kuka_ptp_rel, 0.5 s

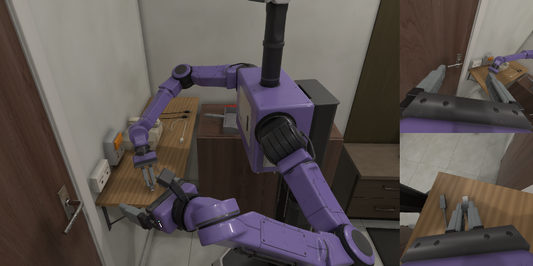R joints 88 29 64 82 118 56 -93, 501 -21 33, -18 56 -81, 95 31 0, 14. L joints 142 120 69 115 105 79 -61, 432 420 391, 70 -66 -28, -68 -74 4, 94. Torso joints 816. Base. Camera 324 887 839, -3 -84 -54, -100 6 -4

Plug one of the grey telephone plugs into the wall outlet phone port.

R: PTP_REL {A1 1.39, A2 1.20, A3 0.29, A4 1.14, A5 -0.27, A6 1.31, A7 0.12}
R: GRIP(0.3)
